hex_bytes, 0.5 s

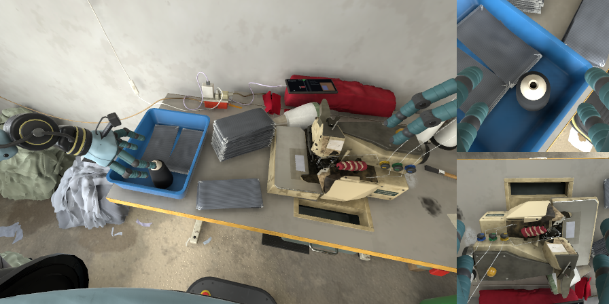R 331 242 213, 0 100 0, -98 0 20, 112, tips 19 -66 131, 19 66 131, -19 66 131, -19 -66 131. L -231 449 322, 56 77 31, 48 0 -88, 87, tips 18 52 131, 19 -51 132, -19 -51 131, -19 51 132. Camera 618, 0 80 60, 100 0 0

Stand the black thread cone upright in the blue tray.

8008008008008008000008008008008008008008008008008008008008E080A5BA8008008002C1800800800800800800800800800800800800
